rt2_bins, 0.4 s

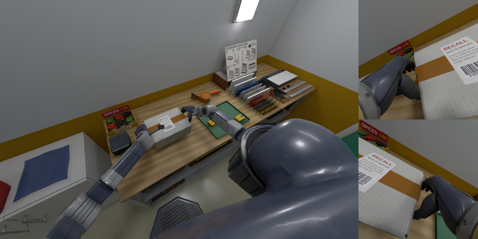R 565 -344 122, 16 22 -96, 99 1 17, 78, tips 11 2 125, 16 95 125, 4 94 125, -13 96 121, -27 96 107. L 563 -67 122, 20 -18 -96, -97 -14 -17, 73, tips 8 -5 124, 18 -92 126, 4 -94 125, -13 -97 121, -27 -94 107. Base. Head -29 51. Camera 102 -39 782, 55 -31 -78, -49 -87 0

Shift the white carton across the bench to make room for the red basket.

0 119 128 105 128 128 128 41 128 128 128 128 128 128 128 128 128 128 128 128 128 128 128 119 128 105 128 128 128 42 128 129 128 128 127 128 128 127 128 128 128 128 128 128 128 128 128 128 128 128
